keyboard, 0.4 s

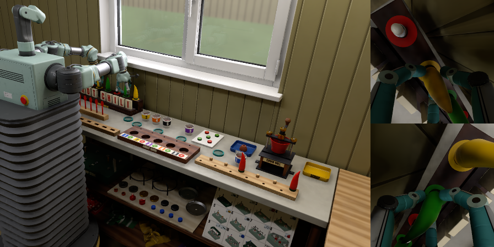R -344 694 1942, 12 97 20, -52 23 -82, 28, tips 0 -21 146, 20 9 144, -20 9 145. L -558 694 2075, 14 96 22, 51 -26 82, 28, tips 0 23 146, 20 -8 144, -19 -8 144. Base. Camera 809, 3 42 91, 100 -7 0

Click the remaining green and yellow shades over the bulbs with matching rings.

R> d15 r44 s37 i5 q4 l3 z35 thumb 0 -14 0 index 13 10 3 middle -16 11 2 L> a1 r28 s3 i11 l8 z34 thumb 0 13 1 index 13 -11 3 middle -16 -12 3
